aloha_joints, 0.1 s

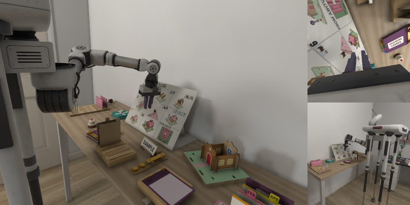R joints -71 109 92 110 80 90 -126, 683 165 989, -3 19 -98, -100 2 3, 17. Torso joints 650. Base. Camera 210 -676 1301, 50 82 -29, 86 -51 4
[-1.244, 1.896, 1.597, 1.913, 1.403, 1.577, -2.201, 0.15, 0.650, 0.000, 0.000, 0.000]

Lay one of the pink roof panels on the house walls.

[-1.333, 1.896, 1.620, 1.911, 1.449, 1.559, -2.119, 0.15, 0.650, 0.000, 0.000, 0.000]
